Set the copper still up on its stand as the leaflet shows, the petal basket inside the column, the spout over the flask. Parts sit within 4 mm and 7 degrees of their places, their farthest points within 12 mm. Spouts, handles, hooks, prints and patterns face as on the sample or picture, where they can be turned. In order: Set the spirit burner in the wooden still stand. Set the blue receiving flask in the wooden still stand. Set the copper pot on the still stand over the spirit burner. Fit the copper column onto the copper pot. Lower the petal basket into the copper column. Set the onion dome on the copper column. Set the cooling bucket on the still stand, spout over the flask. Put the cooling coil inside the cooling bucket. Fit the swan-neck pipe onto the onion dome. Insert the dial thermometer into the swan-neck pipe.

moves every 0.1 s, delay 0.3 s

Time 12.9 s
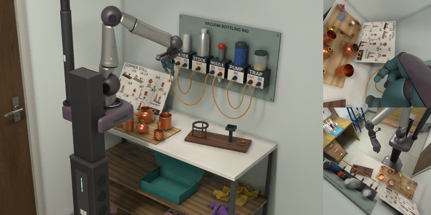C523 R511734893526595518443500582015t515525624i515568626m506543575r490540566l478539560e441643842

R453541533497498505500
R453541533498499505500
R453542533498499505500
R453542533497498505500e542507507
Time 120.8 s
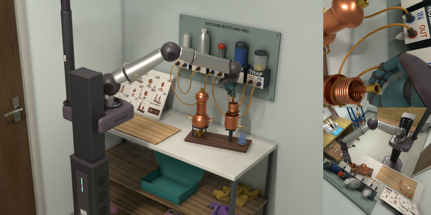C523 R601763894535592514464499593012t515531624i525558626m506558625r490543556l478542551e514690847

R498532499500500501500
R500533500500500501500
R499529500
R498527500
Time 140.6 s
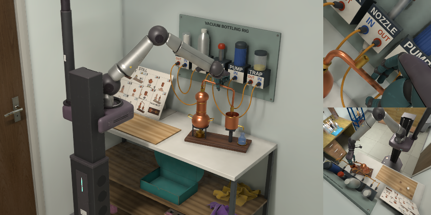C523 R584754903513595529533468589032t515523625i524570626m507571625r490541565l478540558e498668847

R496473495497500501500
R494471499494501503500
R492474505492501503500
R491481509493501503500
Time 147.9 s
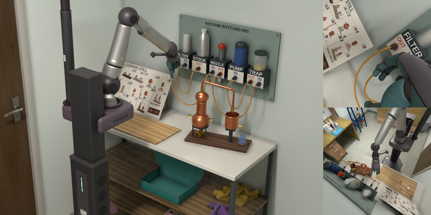C523 R515749939513598513502486599048t515515624i523578625m506578625r490540566l479539560e461647857

R440524530498489496500
R440525530498489496500
R441526529498489496500
R441527529499489496500
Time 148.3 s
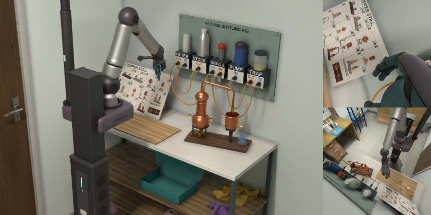C523 R496757949516598512490489599048t515515624i523578625m506578625r490540566l479539560e461648860

R442528529499489496500
R443528528499490496500e549533526
R444527528499490496500e542537534
R443528529500489496500e530538542
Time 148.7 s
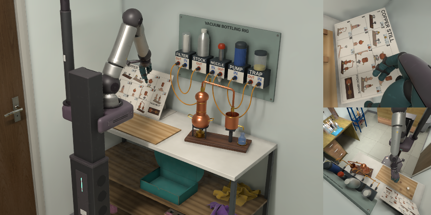C523 R476766960519597512477493597048t515515624i523578625m506578625r490540566l479539560e466652867

R443531529500489496500e520540548
R445535528500489496500e511542552
R447537527500490496500e503543553
R448540526500490496500e497545553
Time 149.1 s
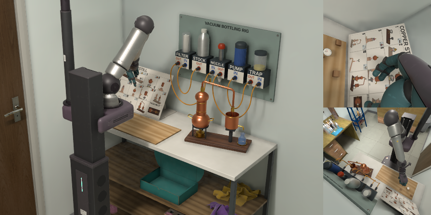C523 R458776970522597513465496593048t515515624i523578625m506578625r490540566l479539560e480663878

R451544524500490496500e493548552
R455549522500490496500e491551549
R461552518501491497500e491554544
R471554513501494498500e495554536
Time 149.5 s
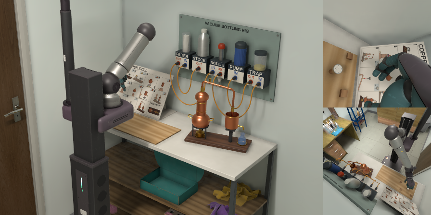C523 R440789979525596515454498589048t515515624i523578625m506578625r490540566l479539560e482676895

R481550508501496499500e498552528
R490540504e503543518
R495528501
R498515499
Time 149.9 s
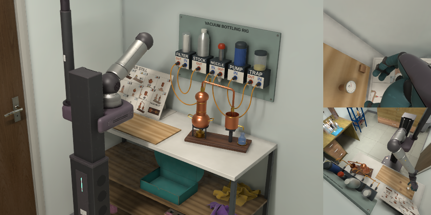C523 R427809986527595517446500584048t515515624i523578625m506578625r490540566l479539560e479697912

hold
hold
hold
hold
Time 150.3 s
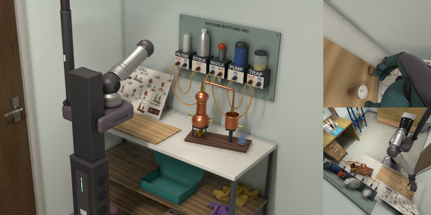C523 R426816987527595518445500583048t515515624i523578625m506578625r490540566l479539560e480705915

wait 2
R502499498
hold
R502499498
R501499498
hold
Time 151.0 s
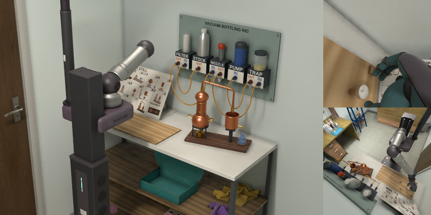C523 R426816987527595518445500583048t515515624i523578625m506578625r490540566l479539560e480706915

hold
R502504500
R504510502500501499500
R504518502
R503523501
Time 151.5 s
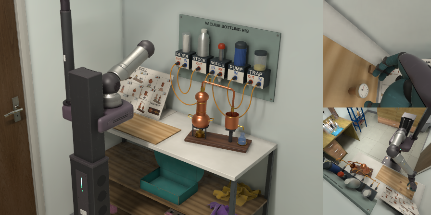C523 R427816987527595518445500583048t515515624i523578625m506578625r490540566l479539560e481706915

R501523500
R501518499
R500511499
hold
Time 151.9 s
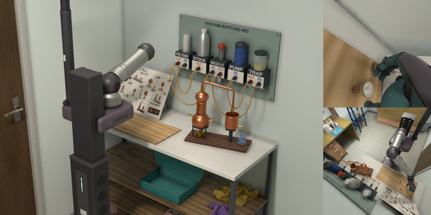C523 R428822987528594517446501584048t515515624i523578625m506578625r490540566l479539560e481710916

hold
hold
hold
Rt500505501i500495501m500495500
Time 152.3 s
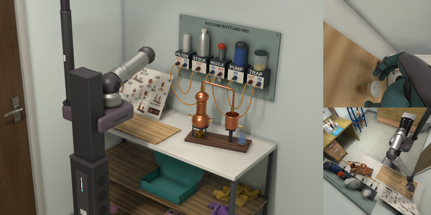C523 R428826988528594518446500584048t515515624i523578625m506578625r490540566l479539560e482715917

hold
Rt500505500i500495500m500495500
Rt500505500i500493500m500495500
Rt500505500i500493500m500495500
Rt500504500i500494500m500495500
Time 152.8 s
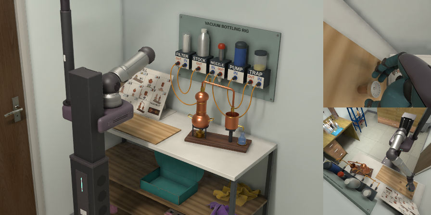C523 R428826988528594518446500584039t515519625i523574626m506574625r490540566l479539560e482715917

Rt500505500i500493500m500495500
Rt500505500i500493500m500495500
Rt500502499i500498499m500499499
R501499498t501510497i499495498m500496498r500501499l500500499
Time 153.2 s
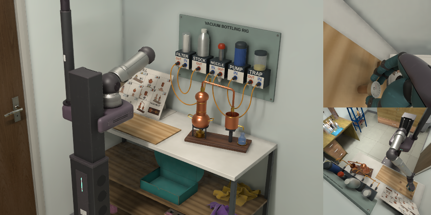C523 R428826988528594518446500584026t515525625i523565626m506567626r490540566l479539560e482715917

Rt501519494i499491496m500492496r500500497l500500497
Rt502523493i499488496m500489496
R500494499r500500497l501500497
R500486499m499489496r500500497
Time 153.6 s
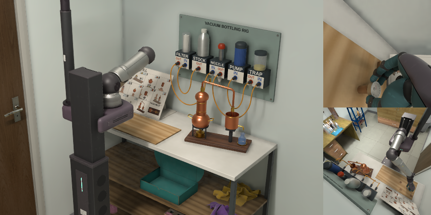C523 R428826987528594518446500584024t515526624i524564626m506566625r490540565l479539559e482715917

R502474498r500500497l501501498
R506460495t502522493r500500497l500500498
R515450491500499500500
R525446484500498500500r500501497l500500498
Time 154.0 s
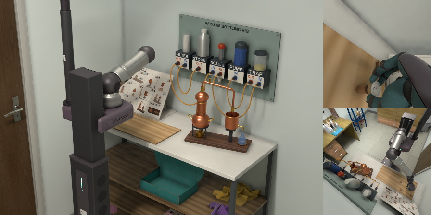C523 R428823987528594518446500584022t515527624i525563625m506566625r491540561l479539555e482712916

R536448478500498500500e510442463
R543451474500497500500e511443457
R548455472500497500500m500489496r499501499l500501499e508445454
R550458470500497500500
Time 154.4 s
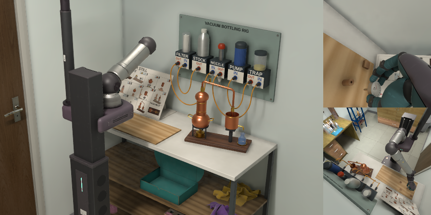C523 R433808985528594518444500583022t515527624i525563625m506566625r491540558l479539553e483700911

R551460469499497500500
R552462468499497500500i497489496r500501499l500501499
R553463468499496500500
R554464468500496500500
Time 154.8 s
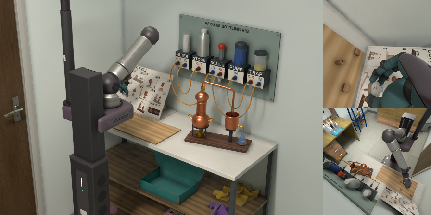C523 R449793976527594520442500581022t515527624i525563625m506566625r490541557l479540552e487682896

R554465468
R555466468500497500500e483471462
R554466468500497500500e484476465
R555467467499497500500e486480468
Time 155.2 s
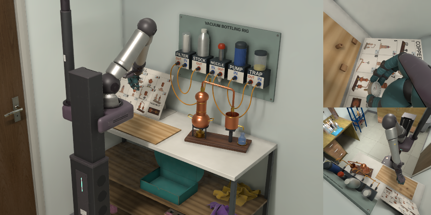C523 R466781966526594520438500578022t515527624i523563625m506566625r490542556l478541551e484666880

R555468467499497500500
R556468467499496500500
R556469467
R556469467500496500500
